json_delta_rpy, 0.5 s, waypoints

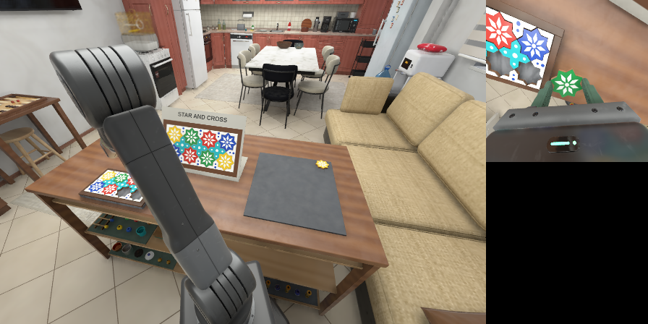R 497 214 78, 0 0 -100, 2 -100 0, 58. Base. Camera -86 -17 633, 75 -16 -64, -21 -98 0

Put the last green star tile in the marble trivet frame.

{"arm": {"position": {"x": 31.8, "y": 117.2, "z": -13.5}, "rotation": {"roll": 0.1, "pitch": 0.1, "yaw": -2.4}, "grip": 0.44}}
